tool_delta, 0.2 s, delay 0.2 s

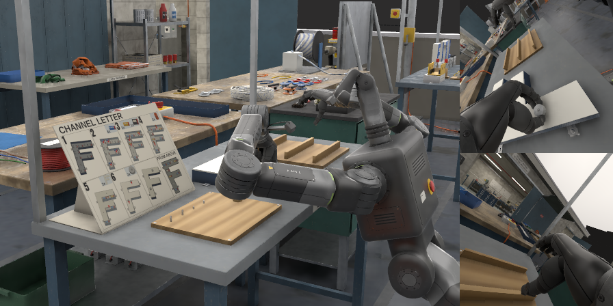R 298 406 2154, -42 77 49, -50 -64 58, 86, tips 15 -4 124, 21 98 125, 4 97 125, -13 98 122, -27 94 107. L 120 519 1731, -1 100 0, -33 0 -94, 19, tips 16 -29 124, 24 -63 126, 6 -62 125, -10 -42 56, -22 -42 51. Base. Camera 566, 0 25 97, 100 -1 0

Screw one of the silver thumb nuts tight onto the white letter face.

R500500500500500500501t500501500i500500500m500499500r500500500l499503498 L500499501500501610485t497486496i498509497m500507497r500500500l500500500 B500500500
